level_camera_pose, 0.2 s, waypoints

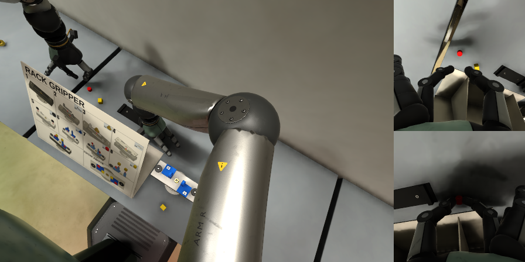R -85 714 258, 0 100 -1, 78 0 -62, 9, tips 0 -15 144, 23 101 130, 0 12 146, -23 98 134. L -366 637 450, -1 100 -7, 99 0 -15, 19, tips 0 19 145, 23 -102 129, 0 -18 146, -23 -102 129. Base. Camera 1582, 11 93 36, 99 -11 0
R479678315500600499578500438009t500500500i500500500m500500500r500500500 L408659362499600493599500485019t500500500i500500500m500500500r500500500 B500500500

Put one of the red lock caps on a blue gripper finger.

R479678315500600499578500438000t500523487i500494505m500465477r500494505 L408659362499600493599500485020m500499500
